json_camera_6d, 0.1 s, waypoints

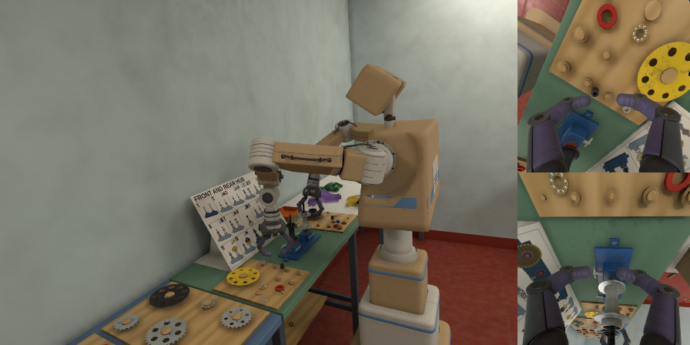R 239 211 1513, -12 99 -1, 81 10 -58, 34, tips 0 -26 130, 0 25 130. L 65 309 1182, 11 97 21, -99 12 -6, 34, tips 0 26 130, 0 -25 131. Base. Camera 1426, -11 -97 -20
{"right": {"position": [0.239, 0.211, 1.513], "rotation": [0.573, 0.075, 0.816, 0.810, 0.096, -0.578], "gripper": 0.034, "thumb": [0.000, -0.026, 0.130], "index": [0.000, 0.025, 0.130]}, "left": {"position": [0.065, 0.309, 1.182], "rotation": [0.081, 0.201, -0.976, -0.991, 0.124, -0.057], "gripper": 0.034, "thumb": [0.000, 0.026, 0.130], "index": [0.000, -0.025, 0.131]}, "base": [0.000, 0.000, 0.000]}

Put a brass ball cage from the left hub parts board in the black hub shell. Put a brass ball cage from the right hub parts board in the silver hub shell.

{"right": {"position": [0.239, 0.206, 1.533], "rotation": [0.442, 0.011, 0.897, 0.894, 0.074, -0.442], "gripper": 0.035, "thumb": [0.000, -0.026, 0.130], "index": [0.000, 0.025, 0.130]}, "left": {"position": [0.037, 0.330, 1.146], "rotation": [0.132, 0.187, -0.973, -0.986, 0.130, -0.109], "gripper": 0.035, "thumb": [0.000, 0.026, 0.131], "index": [0.000, -0.026, 0.130]}, "base": [0.000, -0.001, -0.001]}
